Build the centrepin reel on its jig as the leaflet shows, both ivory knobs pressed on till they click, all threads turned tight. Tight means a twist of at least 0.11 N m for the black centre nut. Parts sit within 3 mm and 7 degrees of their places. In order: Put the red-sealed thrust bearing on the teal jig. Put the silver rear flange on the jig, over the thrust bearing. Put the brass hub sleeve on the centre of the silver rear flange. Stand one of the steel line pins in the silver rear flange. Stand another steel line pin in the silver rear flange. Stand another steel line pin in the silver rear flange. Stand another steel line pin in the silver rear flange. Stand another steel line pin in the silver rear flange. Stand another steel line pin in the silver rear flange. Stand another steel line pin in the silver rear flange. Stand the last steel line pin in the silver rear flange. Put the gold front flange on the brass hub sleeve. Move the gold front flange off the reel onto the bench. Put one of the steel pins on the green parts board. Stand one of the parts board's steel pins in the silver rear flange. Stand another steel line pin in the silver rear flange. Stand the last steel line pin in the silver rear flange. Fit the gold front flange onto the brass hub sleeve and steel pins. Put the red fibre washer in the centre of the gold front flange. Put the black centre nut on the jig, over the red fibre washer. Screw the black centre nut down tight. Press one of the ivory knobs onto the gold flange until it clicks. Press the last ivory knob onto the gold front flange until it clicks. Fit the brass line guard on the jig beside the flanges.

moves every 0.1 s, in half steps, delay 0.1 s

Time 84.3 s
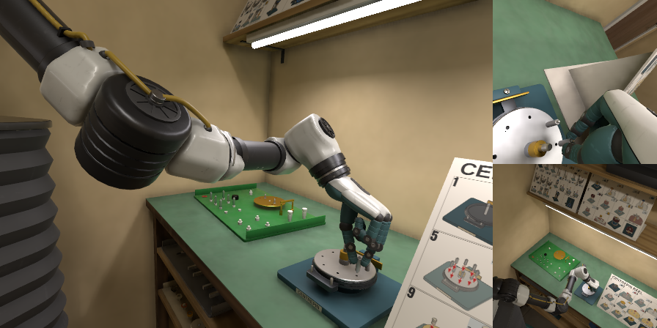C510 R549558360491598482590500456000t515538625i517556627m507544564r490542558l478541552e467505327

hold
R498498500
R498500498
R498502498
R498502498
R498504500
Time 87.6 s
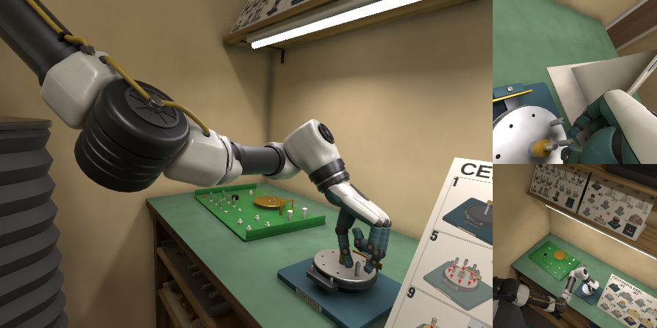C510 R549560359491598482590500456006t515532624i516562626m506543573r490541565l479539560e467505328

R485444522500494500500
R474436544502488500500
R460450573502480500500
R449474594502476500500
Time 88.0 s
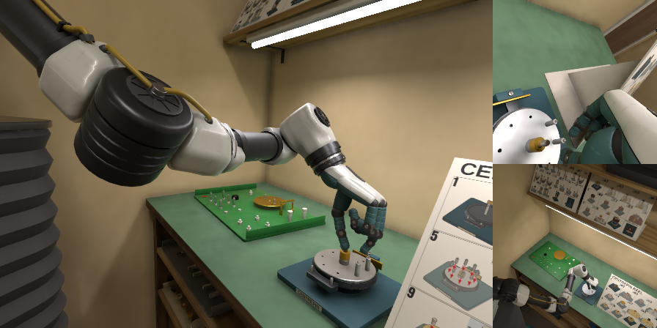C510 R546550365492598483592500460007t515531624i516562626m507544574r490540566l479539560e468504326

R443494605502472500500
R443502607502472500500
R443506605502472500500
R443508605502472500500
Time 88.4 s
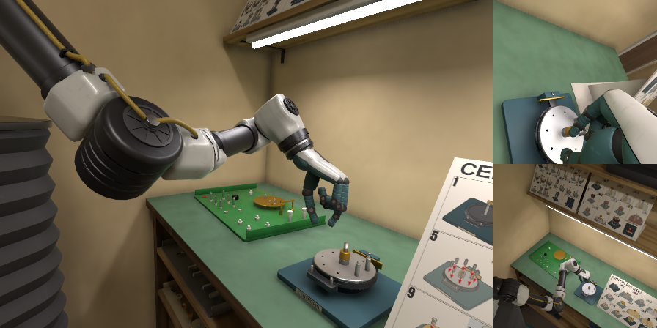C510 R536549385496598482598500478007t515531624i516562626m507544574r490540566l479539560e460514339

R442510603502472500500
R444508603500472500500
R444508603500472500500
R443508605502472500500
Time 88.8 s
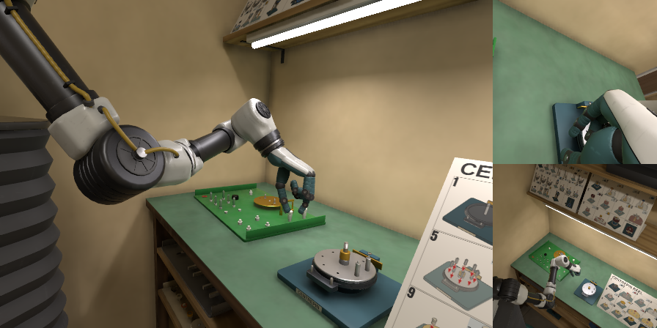C510 R525551405499598482600500497007t515531624i516562626m507544574r490540566l479539560e449521355

R443508605502472500500
R443506605500472498500
R442506603500472498500
R442508601500472498500
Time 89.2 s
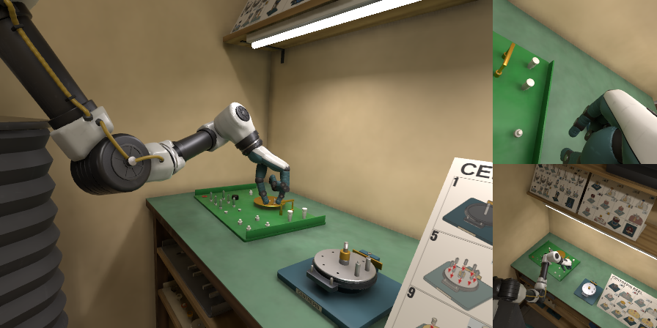C510 R515553426503598482599500516007t515531624i516562626m507544574r490540566l479539560e438522370

R444508601500472500500
R444508603500472500500
R443506605500472500500
R442508603500472498500
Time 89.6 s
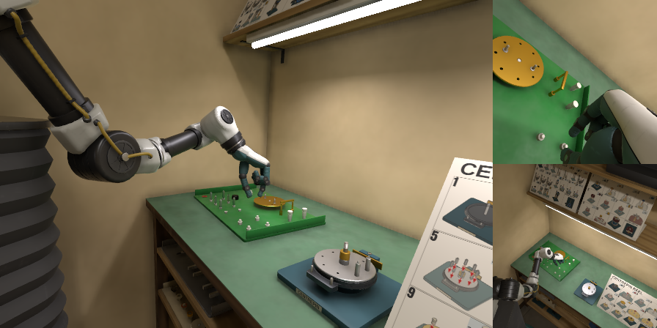C510 R504556446506598483594500534007t515531624i516562626m507544574r490540566l479539560e430519384

R444508599500472498500
R447510593500474500500
R455514579500478500500
R466518560500484500500
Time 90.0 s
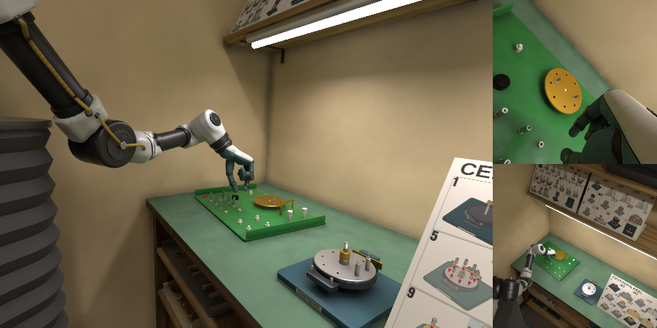C510 R494558465510598483586500550007t515531624i516562626m507544574r490540566l479539560e425514395

R480522531500490500500
R492518511
R496512501
R498504498
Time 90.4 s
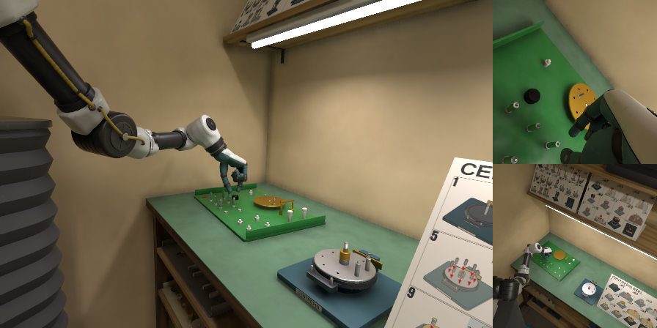C510 R491562472511598483583501556007t515531624i516562626m507544574r490540566l479539560e424512397

hold
R498498498
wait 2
R498502498
R498510498
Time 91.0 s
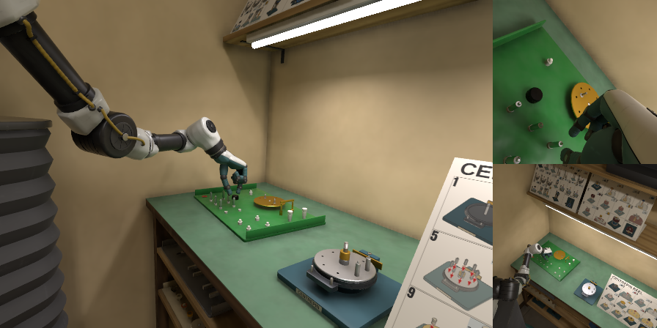C510 R491563472511598483583500555007t515531624i516562626m507544574r490540566l479539560e424512397

R496520499
R496524499
R498522498
R498516498
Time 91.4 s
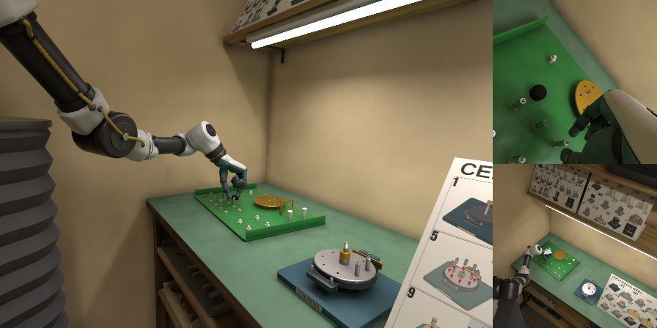C510 R491568472511598483583500555007t515531624i516562626m507544574r490540566l479539560e425512397

R498508498
hold
hold
Rt500505500i500495500
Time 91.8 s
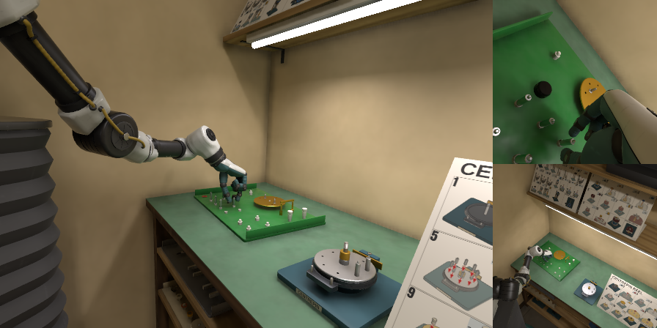C510 R491570471511598483583500555007t515531624i516562626m507544574r490540566l479539560e425512397

hold
Rt500505500i501494500
Rt500505500i501494500
Rt500505500i501494500
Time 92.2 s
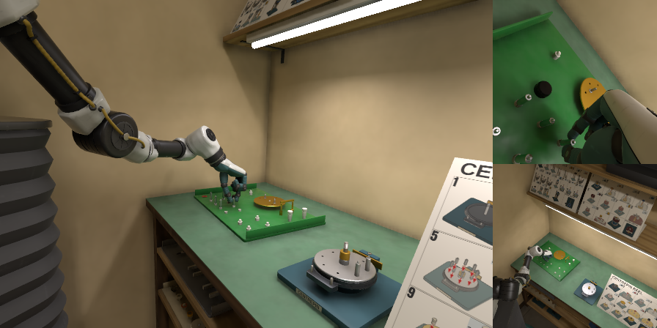C510 R491570471511598483583500555000t515536625i516557626m507544574r490540566l479539560e425512397

Rt500502499i500496499
Rt501506497i501492496m500500498r500501498l500500498
Rt501507497m500500497r500500497
Ri501494497m500500497r500500497l501500497
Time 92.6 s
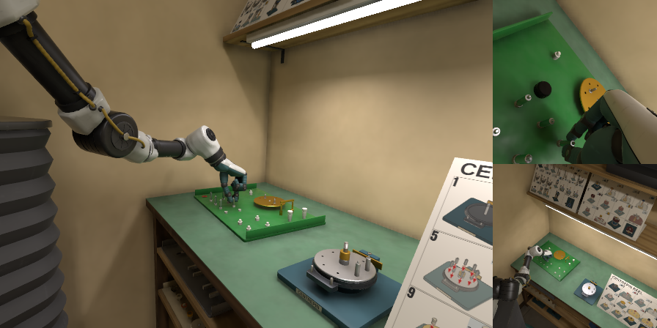C510 R491570471511598483583500555000t515536624i516555626m507544572r490540564l478539558e425512397

Rm500500497r500500497
Rm500500497r500500497l501501498
Rm500500497r500500497l500500498
hold
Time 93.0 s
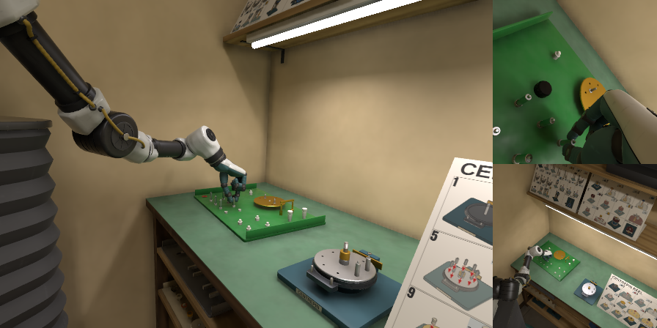C510 R491570471511598483583500555000t515537624i516556626m507544568r491540560l479540555e425512397

Rm500500497r499501498l500500498
R498488500
R498478498
R506466487502504500500m500500498r500501499l500501499
R521460463500508500500
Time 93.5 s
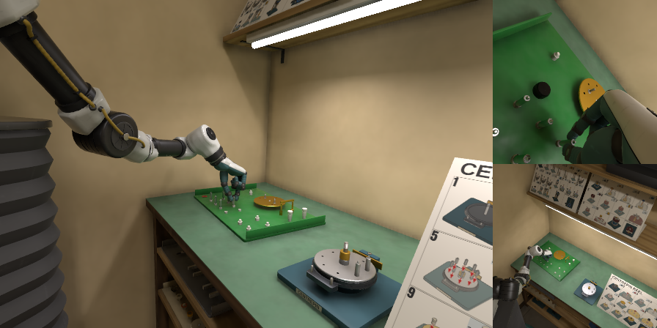C510 R491567471511598484583500555000t515537624i516556626m507544566r490541558l479540553e424512396

R541462435500514500500
R556470415500518500500
R563480404502522500500
R564484402502522500500
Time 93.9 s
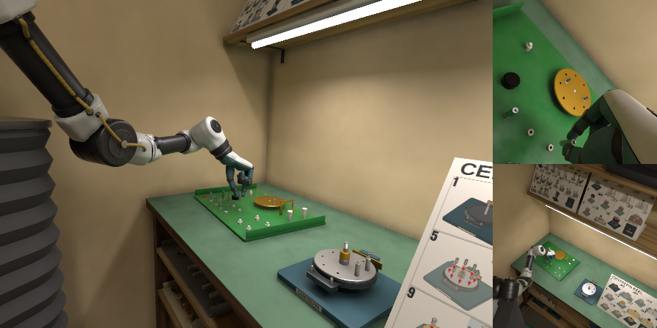C510 R499562459509598483588500547000t515537624i516556626m507544564r490542558l478541553e429518387

R564488400500522500500
R564488400498522500500
R564486400500524500500
R564484402500524500500
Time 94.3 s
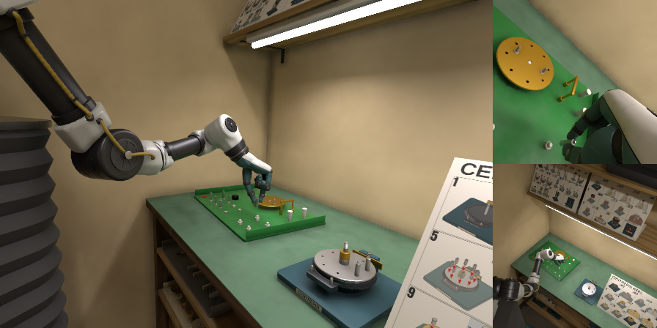C510 R512560439506598483594500533000t515537624i516556626m507544564r490542558l478541553e438521375

R564486400500524500500
R564486400498522500500
R564486400500522500500
R564486402500522500500
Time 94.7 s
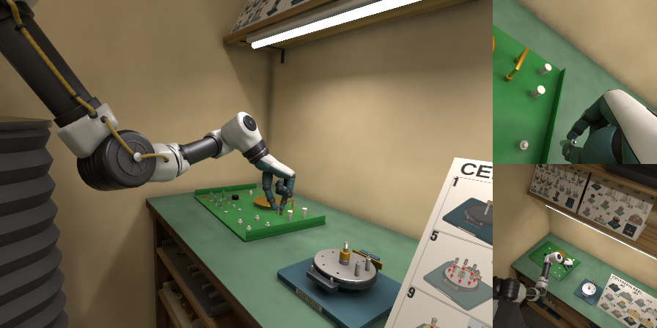C510 R525558420503598482598500518000t515537624i516556626m507544564r490542558l478541553e448520362

R564486400498524500500
R564486402498522500500
R564486402498522498500
R564486402498522498500
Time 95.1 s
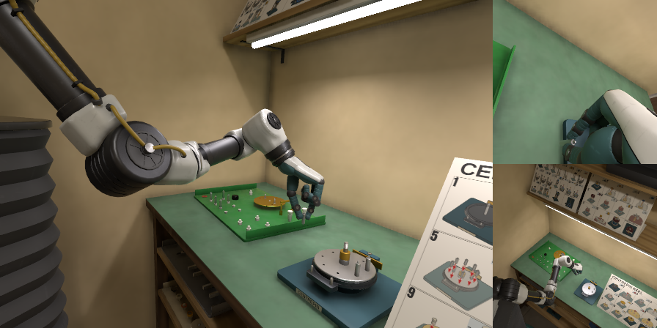C510 R538556401500598482600501503000t515537624i516556626m507544564r490542558l478541553e458515349

R564486402498524500500
R564488402500522500500
R558492411500520500500
R549498422498518498500
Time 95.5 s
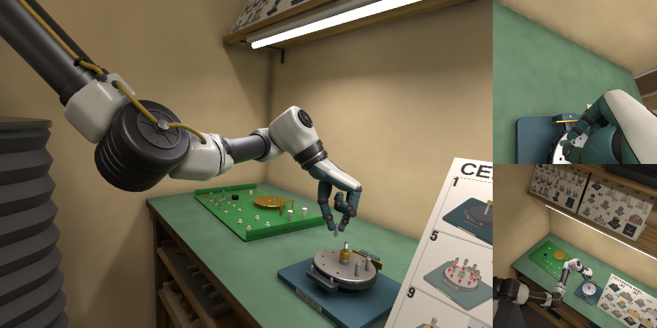C510 R551555381497598481599501488000t515537624i516556626m507544564r490542558l478541553e466508340

R534506444498514498500
R516514471
R503516492
R498510500
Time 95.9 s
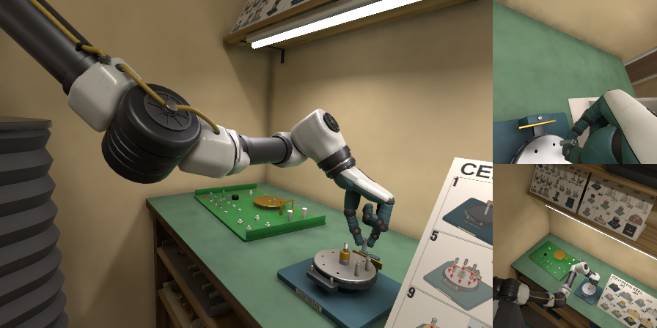C510 R557557372496598481598500480000t515537624i516556626m507544564r490542558l478541553e468506339

R498504500
hold
hold
hold
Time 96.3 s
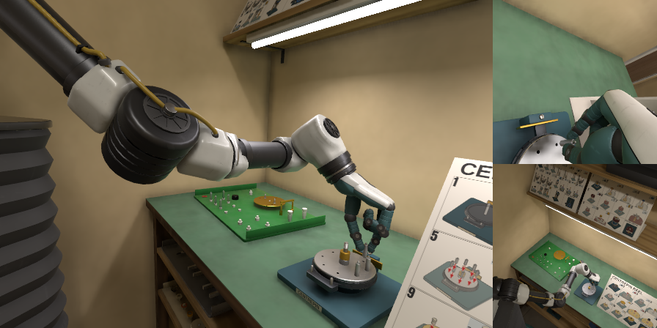C510 R557558372496598480598500480000t515537624i516556626m507544564r490542558l478541553e467507339

hold
R496498501
R494500501
R494500501
R496502501
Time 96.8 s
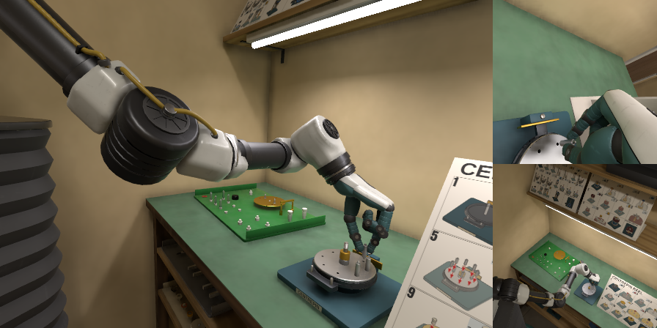C510 R557559372496598481598500480000t515537624i516556626m507544564r490542558l478541553e467507339

R498504500
R498506500
R498506500
R498506500
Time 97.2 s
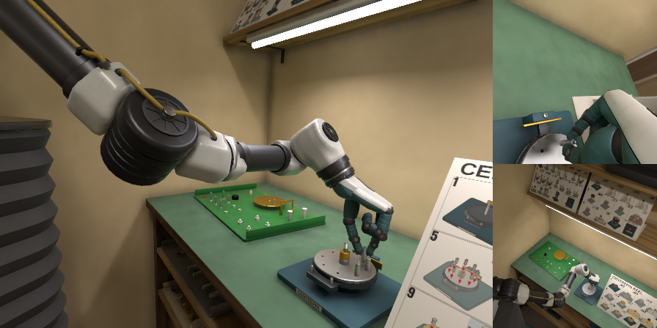C510 R557560372496598480598500480000t515537624i516556626m507544564r490542558l478541553e467507340

hold
hold
Rt500505498i501492497r500501499
hold
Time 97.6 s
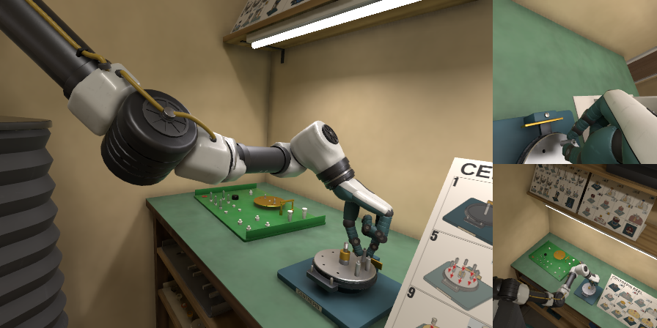C510 R557561372496598480598500480000t515537624i516555626m507544564r490542558l478541553e467508341

hold
hold
Rt500505499i501495498
Rt500502500i500498500
Rt500499500i500501500
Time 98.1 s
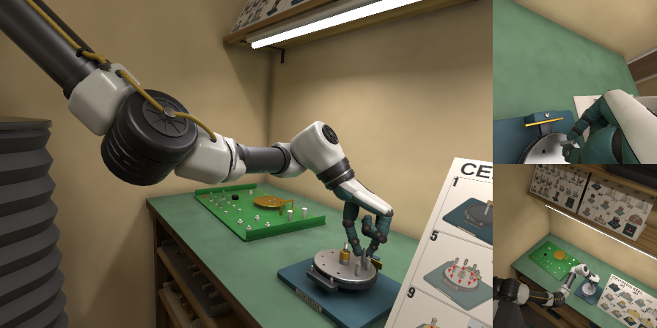C510 R557561372496598480598500480000t515536624i516555625m507544564r490542557l478541553e467508341

Rt500497500i500503500
Rt500496500
hold
Rt500499500i499504500m500499503r500499502l500499502
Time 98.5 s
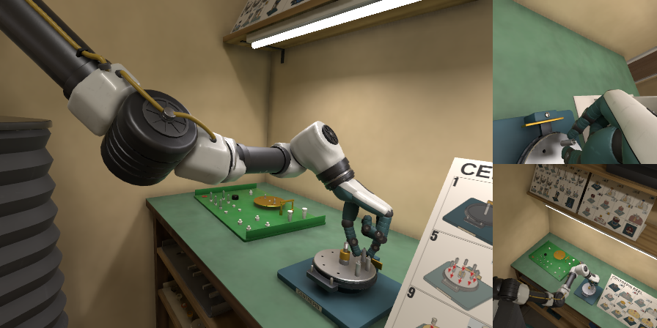C510 R557561372496598480598500480004t515532624i516558625m507544564r490542557l478541553e467508341

Rm500499505r500500504l501498503
Rm500500504r500499504l501498503
Rm500500502l501499503
Rm500500502r500500502
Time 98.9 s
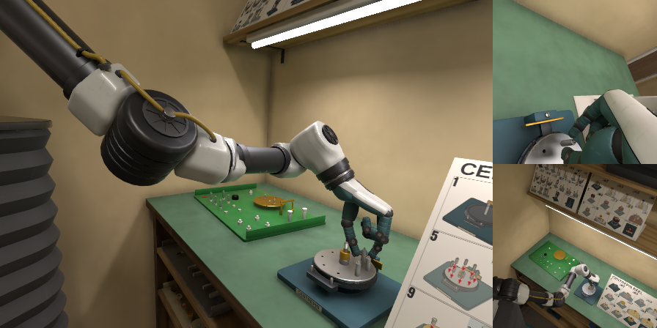C510 R557561372496598480598500480005t515532624i515562625m507543570r490541562l479539557e467508341

Rr500500502l500500502
Rm499500502r500500502
Rm499500502r500500502l500500502
R496490499m500500502r500500502
R496476499m500500502
R491458507t500499500i500501500m500500502r500499501
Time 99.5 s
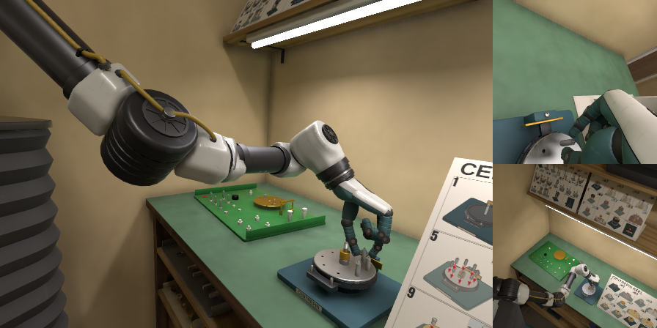C510 R557560372496598481598500480005t515532624i515562625m506543573r490541565l479539559e467507340

R483438521500498500500m500501502
R462442544500496500500r500499501
R439464570500494500500
R424490588500494502500
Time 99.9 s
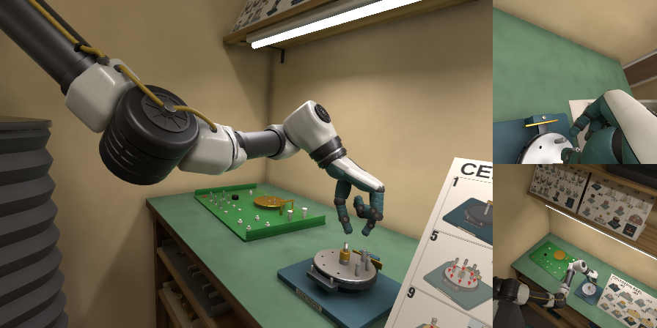C510 R551551379497598481598499483007t515531624i515563625m506544575r490540566l479539559e466508339

R419502597500492500500
R419504597500492500500
R419506597500492500500
R419506597500492500500
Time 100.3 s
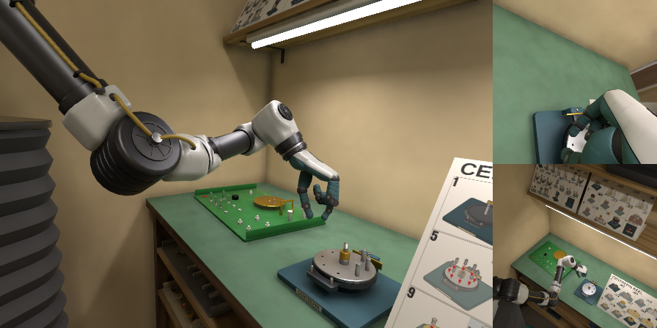C510 R535552398498598481599499488007t515531624i515563625m506544575r490540566l479539559e457516352

R419508597500492500500
R421506595500494500500
R419506597500494502500
R419506595500492502500
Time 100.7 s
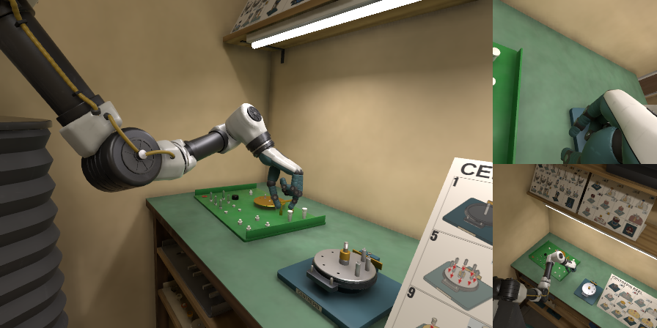C510 R520553417499598480600500492007t515531624i515563625m506544575r490540566l479539559e444520368

R421506595500492500500
R421506595500492500500
R421506595500492500500
R419506595500492500500
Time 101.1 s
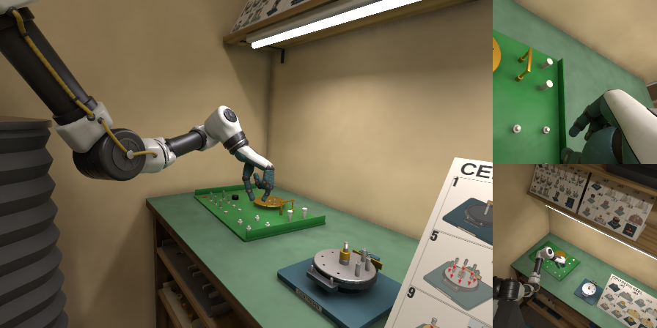C510 R505555436500598480600500498007t515531624i515563625m506544575r490540566l479539559e432519382

R419506595500492500500
R419506595502492500500
R421506593502492500500
R428508585500494500500
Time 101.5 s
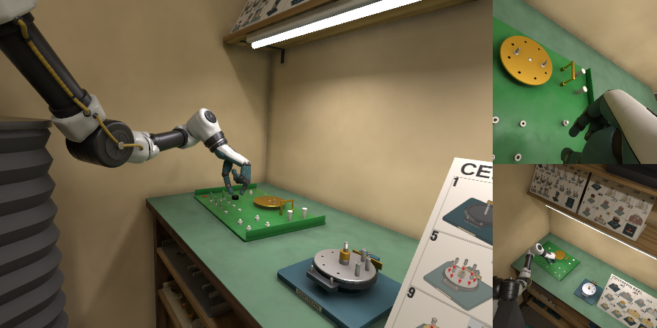C510 R490557455501598480600500503007t515531624i515563625m506544575r490540566l479539559e422514395

R436512574500494500500
R453518551
R476522526
R493520507
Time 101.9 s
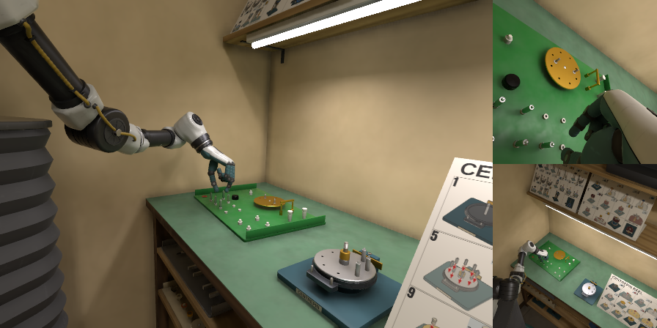C510 R480561466501598480600500506007t515531624i515563625m506544575r490540566l479539559e419509402

R498512500
R498504498
hold
hold
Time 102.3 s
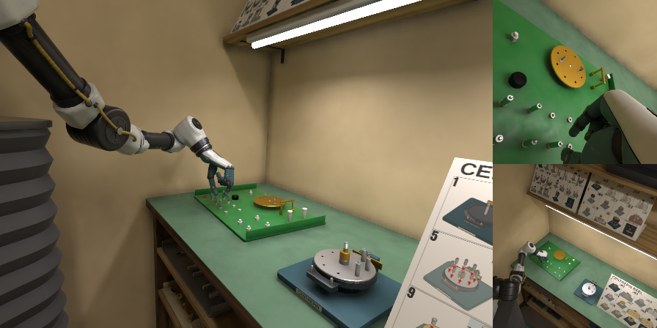C510 R480563466501598480600500506007t515531624i515563625m506544575r490540566l479539559e419509402

hold
R496504499
R496510499
R498520498
R498524498
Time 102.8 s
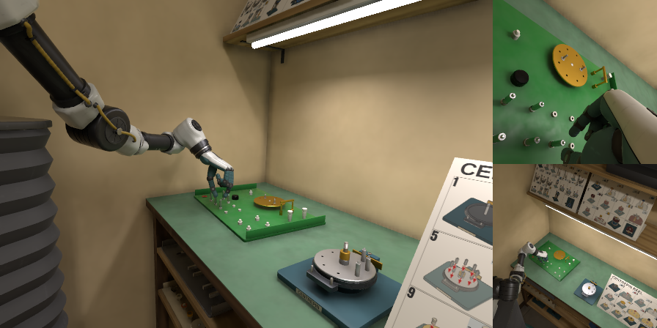C510 R480565466501598480600500506007t515531624i515563625m506544575r490540566l479539559e419509402

R498524498
R498516498
hold
R498500500
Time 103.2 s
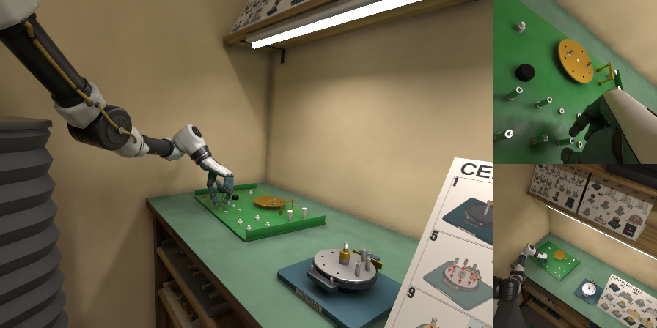C510 R480569466501598480600500506007t515531624i515563625m506544575r490540566l479539559e420508402

hold
Rt500504500i500495500
R498496498
Rt500504500i500494500
Rt500503500i501494500
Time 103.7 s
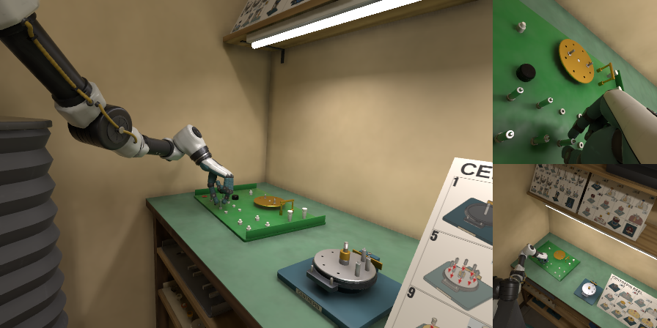C510 R480570466501598480600500506001t515535624i516558626m506544575r490540566l479539559e420508402

Rt500503500i501494500
Rt501500500i500498499
Rt501504498i501494497m500500498r500500499l500501499
Rt501507498i501492497m500500497r500500497l501500497
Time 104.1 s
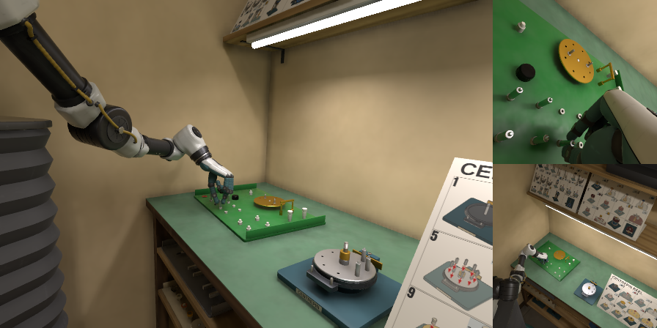C510 R480570466501598480600500506000t515535624i516555626m506544574r490540566l479539559e420508402

Ri501493498m500500497l501500497
Rm500500497r500500497l501500497
Rm500500497r500500497l500500497
Rm500500497r500500497
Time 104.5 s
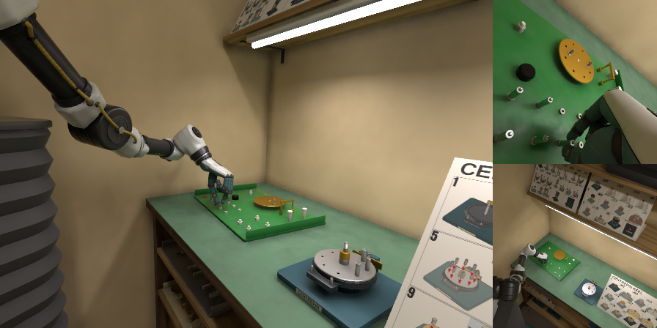C510 R480570466501598480600500506000t515536624i516555626m506544570r490540562l479539555e420508402

hold
R498494498m500500497r500501498l500501499
R498484498
R499472494t500506498m500500497r499501498l500501499
R512462474502506500500
